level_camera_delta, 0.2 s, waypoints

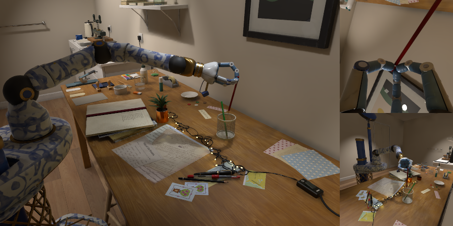R 263 318 1003, 96 23 -13, 15 -7 99, 4, tips 0 -14 132, 6 5 132, -7 5 133. Camera 1349, -2 42 91, 100 4 0

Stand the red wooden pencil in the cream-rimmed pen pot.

R500500500500500500496t500505498i497496497m504496496
